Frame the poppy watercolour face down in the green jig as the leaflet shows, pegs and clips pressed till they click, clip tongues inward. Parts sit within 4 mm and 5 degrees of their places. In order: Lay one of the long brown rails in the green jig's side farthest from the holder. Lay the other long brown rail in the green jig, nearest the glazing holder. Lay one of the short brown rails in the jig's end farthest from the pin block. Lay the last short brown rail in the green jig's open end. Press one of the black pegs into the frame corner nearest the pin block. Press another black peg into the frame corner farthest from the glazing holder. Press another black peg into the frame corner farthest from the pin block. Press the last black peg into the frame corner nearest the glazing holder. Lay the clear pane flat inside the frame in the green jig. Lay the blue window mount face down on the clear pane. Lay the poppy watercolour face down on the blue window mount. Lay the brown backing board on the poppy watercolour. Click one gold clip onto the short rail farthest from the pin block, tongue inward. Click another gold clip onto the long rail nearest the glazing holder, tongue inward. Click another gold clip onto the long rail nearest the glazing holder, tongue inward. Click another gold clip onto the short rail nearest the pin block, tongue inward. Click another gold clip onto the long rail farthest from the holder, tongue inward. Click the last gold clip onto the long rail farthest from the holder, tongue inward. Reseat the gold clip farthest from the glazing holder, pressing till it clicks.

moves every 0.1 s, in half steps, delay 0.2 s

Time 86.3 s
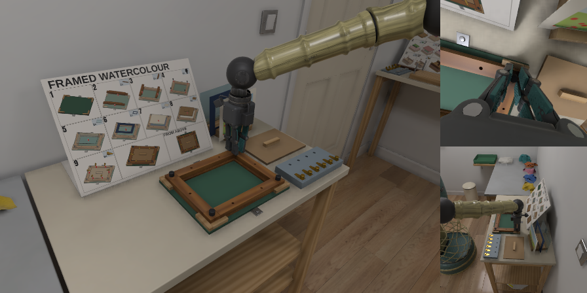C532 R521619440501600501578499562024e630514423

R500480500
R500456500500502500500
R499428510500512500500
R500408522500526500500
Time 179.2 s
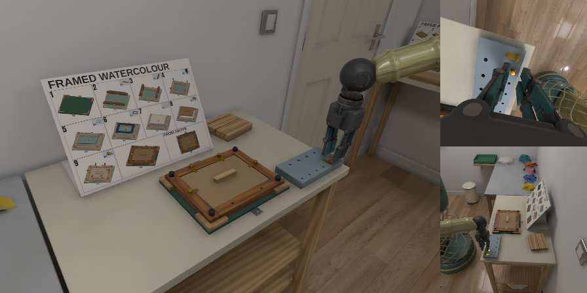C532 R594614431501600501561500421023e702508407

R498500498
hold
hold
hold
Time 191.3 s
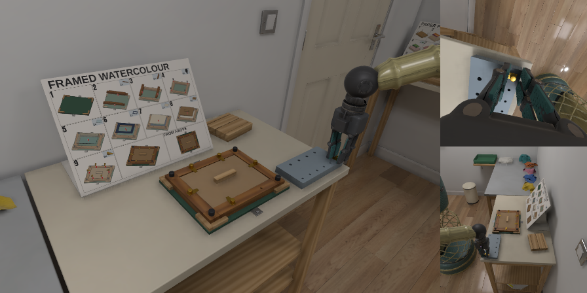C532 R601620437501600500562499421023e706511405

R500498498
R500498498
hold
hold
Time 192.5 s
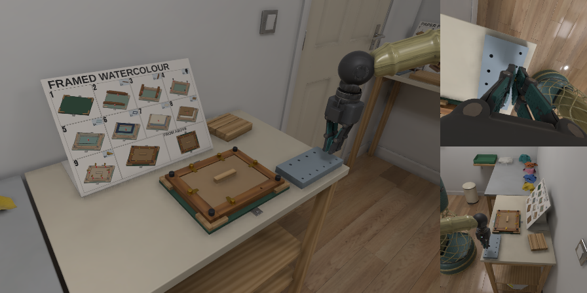C532 R589609429501600500562499421006e698504408

R404500441
R402498442500498500500
R401498438e391478517
R403498439e395484513
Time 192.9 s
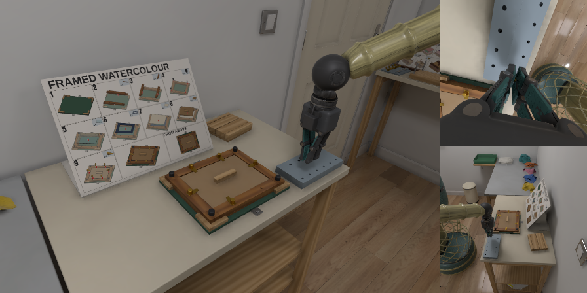C532 R566609415502600500562499421005e668493415

R410500445e406490509
R419504450e412492505
R434508458
R449510469
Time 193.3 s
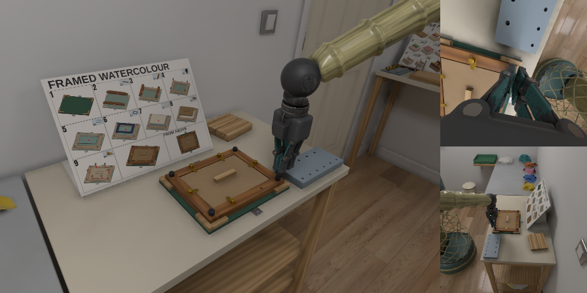C532 R548609403502600501562499422005e651491416

R470514483
R487518493
R498514498
R500510500
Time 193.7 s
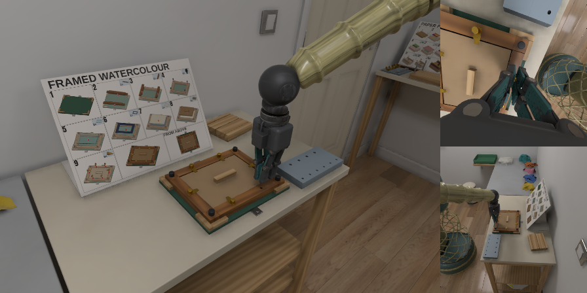C532 R537612396502600500562499422005e636491416

hold
hold
hold
R502500500
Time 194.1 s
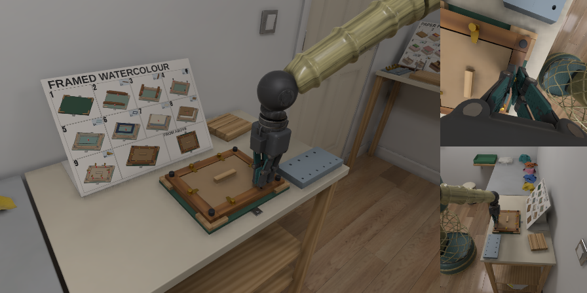C532 R537614396501600500562499422005e635492417

hold
hold
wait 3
R498506498
R496514498
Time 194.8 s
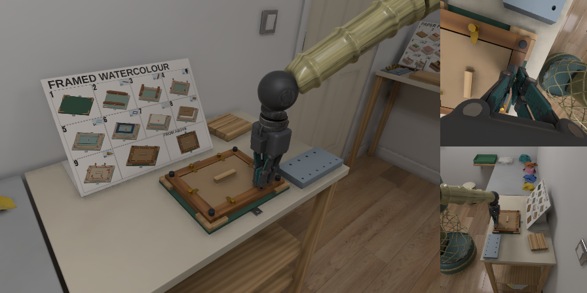C532 R537614396501600500562499422005e636492417

R496520498
R498522498500500502500
R500524498
R500524498
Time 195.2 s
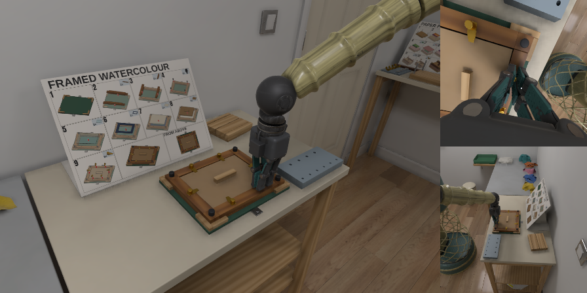C532 R536618396501600500562499422005e634493417

R500522498
hold
hold
R500510498
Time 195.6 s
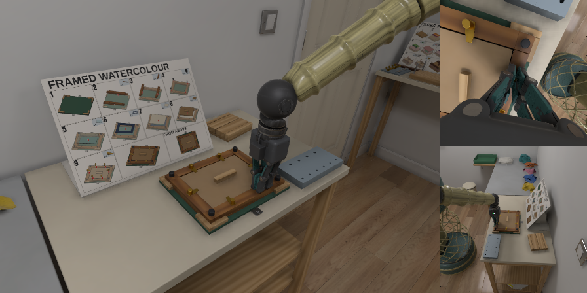C532 R537619396500600501562501422005e634494417

R500500498498500498517
R500498498
hold
R500498500
R500496502
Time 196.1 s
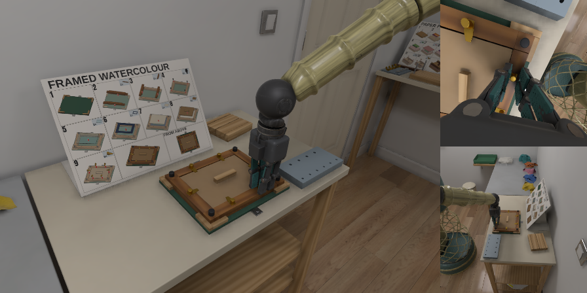C532 R536619395501600500562499422023e634494417

R500478500
R496460496
R474456479500504500500
R448464459500510500500
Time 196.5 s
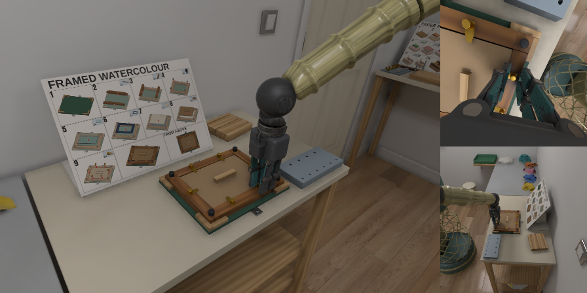C532 R537617396501600500562499422023e634493417

R430478447500514500500
R428490443500514500500
R439502452500510500500
R456510464500508500500
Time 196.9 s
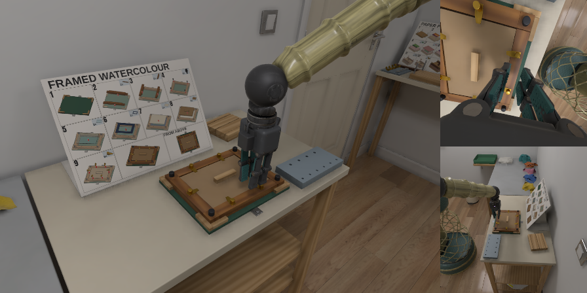C532 R525609386501600500556499417023e621487413

R476516480
R491518493
R498514498
R500510498
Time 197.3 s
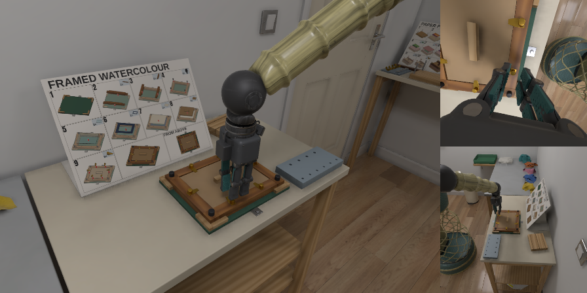C532 R517611380501600500552500415023e613488412

hold
hold
hold
hold
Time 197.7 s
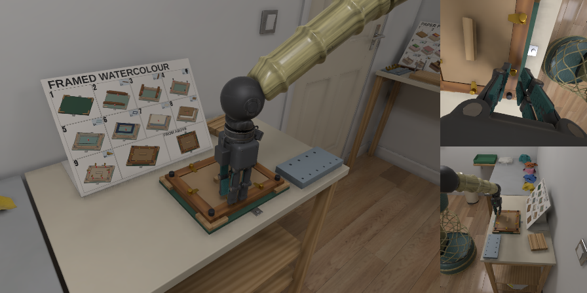C532 R517614380501600500552500415023e611489412

R502500502
hold
hold
hold
R498500498500502500500
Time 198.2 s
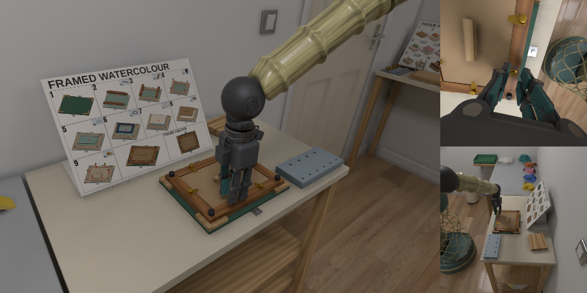C532 R517614380501600500552500415023e612489412

hold
hold
hold
R500510500
